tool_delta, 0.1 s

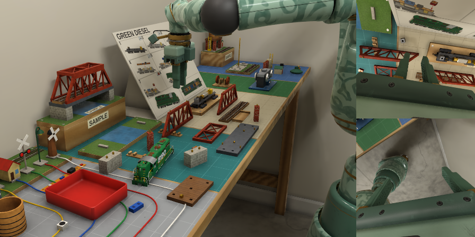R 645 129 1544, 0 100 0, 64 0 77, 110. L 5 304 1149, 0 100 2, 49 -2 87, 27. Base. Camera 421, 0 34 94, 100 0 0

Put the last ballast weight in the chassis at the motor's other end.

R500500500 L505474507500499466500 B500500500
